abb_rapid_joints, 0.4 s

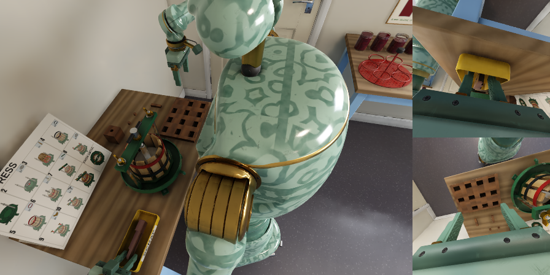R joints 126 67 -115 134 133 -102 94, 337 -273 1110, 1 1 -100, -1 100 1, 80. L joints 1 38 5 84 117 -111 -62, 346 350 827, 1 -68 -73, 100 1 0, 30. Torso joints 391. Base. Camera 15 359 1628, 22 -56 -80, -96 -29 -6
T_ROB_R: MoveAbsJ [126.3,67.1,-115.1,133.6,132.9,-101.9,94.5], vmax, fine, tool0;
T_ROB_R: g_MoveTo 80.3;
T_ROB_L: MoveAbsJ [1.3,38.2,5.0,84.1,117.5,-111.3,-62.1], vmax, fine, tool0;
T_ROB_L: g_MoveTo 29.7;
Set_torso [390.8];
Set_base [0.0,0.0,0.0];

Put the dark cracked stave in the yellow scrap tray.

T_ROB_L: MoveAbsJ [0.9,41.9,5.8,84.6,121.8,-112.8,-60.8], vmax, fine, tool0;
Set_base [-0.1,-0.1,0.0];
